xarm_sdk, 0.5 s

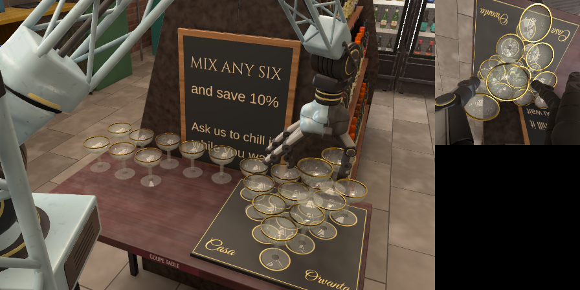R 484 -568 220, 2 1 -100, 19 98 1, 109, tips 0 -71 177, 30 121 160, 0 62 179, -30 121 160. Base. Camera -348 -346 721, 88 3 -48, 4 -100 2
arm.set_servo_cartesian([484.5, -568.5, 220.2, 179.4, 1.2, 169.3])
arm.set_gripper_position(610)
arm.move_thumb(0.0, -70.6, 176.6)
arm.move_index(30.3, 121.4, 160.0)
arm.move_middle(0.0, 61.9, 178.6)
arm.move_ring(-30.3, 120.6, 159.9)
base.move(0.0, 0.0, 0.0)

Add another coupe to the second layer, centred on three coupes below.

arm.set_servo_cartesian([503.7, -528.3, 278.1, 179.5, 1.4, 171.4])
arm.set_gripper_position(556)
arm.move_thumb(0.0, -64.7, 176.3)
arm.move_index(30.3, 124.9, 156.7)
arm.move_middle(0.0, 57.5, 178.5)
arm.move_ring(-30.3, 125.0, 157.1)
base.move(0.1, 0.0, 0.0)
